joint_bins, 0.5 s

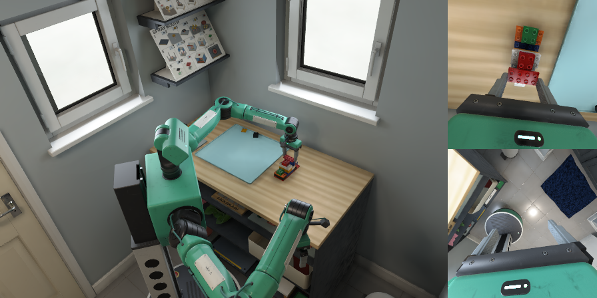R joints 132 71 -114 120 -71 98 -132, 445 -367 272, 0 0 -100, 0 -100 0, 110. L joints 98 45 -106 80 97 -80 -112, 681 335 96, 0 0 -100, -56 83 0, 63. Torso joints 613. Base. Camera 123 -1094 1374, 11 78 -62, 98 -20 -8

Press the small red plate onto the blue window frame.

129 129 128 130 128 129 129 255 132 130 130 132 128 124 130 169 128 128 128 128
